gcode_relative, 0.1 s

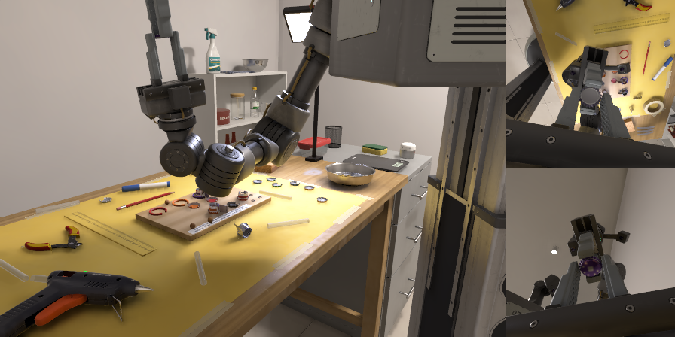R 438 -83 395, 9 11 99, 84 52 -13, 31. L 439 -82 411, -9 -10 -99, 50 -86 4, 29. Base. Camera 291 580 357, -1 -96 -28, -100 1 0

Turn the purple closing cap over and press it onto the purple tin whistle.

T1 G91 G1 X0.0 Y0.0 Z0.0 A0.0 B0.0 C0.0 S29.3
T2 G91 G1 X0.0 Y0.0 Z0.0 A0.0 B0.0 C0.0 S25.3
